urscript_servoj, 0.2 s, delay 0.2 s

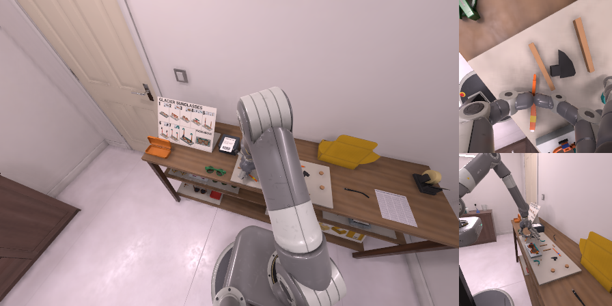R joints -42 44 -17 114 15 26 32, 505 213 34, 6 -3 -100, 87 -49 7, 0, tips 0 -14 158, 30 112 167, 0 7 160, -30 113 166. Torso joints 857. Base. Camera 11 179 869, 58 18 -80, 30 -96 0
servoj([-0.7343, 0.7597, -0.2995, 1.9964, 0.2660, 0.4574, 0.5596])
rq_move(255)
set_thumb([0.000, -0.014, 0.158])
set_index([0.030, 0.112, 0.167])
set_middle([0.000, 0.007, 0.160])
set_ring([-0.030, 0.113, 0.166])
set_torso([0.857])
set_base([0.000, 0.000, 0.0000])

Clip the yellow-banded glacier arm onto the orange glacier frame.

servoj([-0.7529, 0.7229, -0.3216, 2.0029, 0.2400, 0.4975, 0.5616])
set_thumb([0.000, -0.008, 0.154])
set_index([0.030, 0.099, 0.175])
set_middle([0.000, -0.005, 0.153])
set_ring([-0.030, 0.100, 0.174])
set_base([0.000, 0.000, -0.0003])
